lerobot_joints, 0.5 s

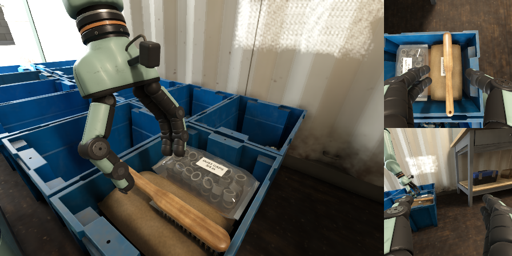R joints 27 68 11 90 43 72 -75, 635 -57 515, 17 98 -11, 96 -19 -19, 152, tips 0 -92 177, 15 90 178, -15 90 178. L joints 42 39 -2 138 4 -31 57, 402 427 384, 36 1 -93, 4 -100 0, 79, tips 0 51 177, 15 -50 178, -15 -50 178. Torso joints 179. Camera 590 273 567, -52 72 -47, 80 60 4
{"right_j1.pos": 26.9, "right_j2.pos": 67.6, "right_j3.pos": 11.4, "right_j4.pos": 90.3, "right_j5.pos": 43.4, "right_j6.pos": 72.0, "right_j7.pos": -75.1, "right_grip.pos": 100, "right_thumb_x.pos": 0.0, "right_thumb_y.pos": -91.7, "right_thumb_z.pos": 176.7, "right_index_x.pos": 15.2, "right_index_y.pos": 90.1, "right_index_z.pos": 178.2, "right_middle_x.pos": -15.2, "right_middle_y.pos": 90.1, "right_middle_z.pos": 178.2, "left_j1.pos": 42.1, "left_j2.pos": 39.4, "left_j3.pos": -2.4, "left_j4.pos": 138.4, "left_j5.pos": 3.8, "left_j6.pos": -31.3, "left_j7.pos": 57.5, "left_grip.pos": 52, "left_thumb_x.pos": 0.0, "left_thumb_y.pos": 51.4, "left_thumb_z.pos": 176.5, "left_index_x.pos": 15.2, "left_index_y.pos": -50.0, "left_index_z.pos": 178.1, "left_middle_x.pos": -15.2, "left_middle_y.pos": -50.0, "left_middle_z.pos": 178.1, "t1.pos": 178.9}

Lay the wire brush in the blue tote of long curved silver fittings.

{"right_j1.pos": 26.9, "right_j2.pos": 67.6, "right_j3.pos": 11.4, "right_j4.pos": 90.3, "right_j5.pos": 43.3, "right_j6.pos": 72.0, "right_j7.pos": -75.1, "right_grip.pos": 100, "right_thumb_x.pos": 0.0, "right_thumb_y.pos": -91.7, "right_thumb_z.pos": 176.7, "right_index_x.pos": 15.2, "right_index_y.pos": 90.1, "right_index_z.pos": 178.2, "right_middle_x.pos": -15.2, "right_middle_y.pos": 90.1, "right_middle_z.pos": 178.2, "left_j1.pos": 41.7, "left_j2.pos": 46.5, "left_j3.pos": -2.1, "left_j4.pos": 132.2, "left_j5.pos": 4.2, "left_j6.pos": -32.1, "left_j7.pos": 57.1, "left_grip.pos": 40, "left_thumb_x.pos": 0.0, "left_thumb_y.pos": 41.7, "left_thumb_z.pos": 176.6, "left_index_x.pos": 15.2, "left_index_y.pos": -40.6, "left_index_z.pos": 178.2, "left_middle_x.pos": -15.2, "left_middle_y.pos": -40.6, "left_middle_z.pos": 178.2, "t1.pos": 178.9}
